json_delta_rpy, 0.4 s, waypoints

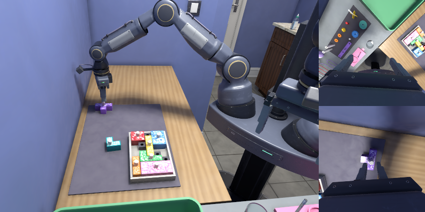R 406 -629 75, 0 0 -100, -42 -91 0, 28. L 430 116 334, 0 0 -100, 0 -100 0, 110. Base. Camera 871 143 627, -62 -55 -56, -70 71 7

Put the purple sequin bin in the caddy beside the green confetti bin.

{"right": {"position": {"x": 1.3, "y": 0.3, "z": -27.8}}, "left": {"position": {"x": 0.0, "y": -0.2, "z": 0.0}, "rotation": {"roll": -0.1, "pitch": 0.0, "yaw": 0.0}}, "base": {"forward": -0.2, "left": 0.1, "turn_left": 0.0}}
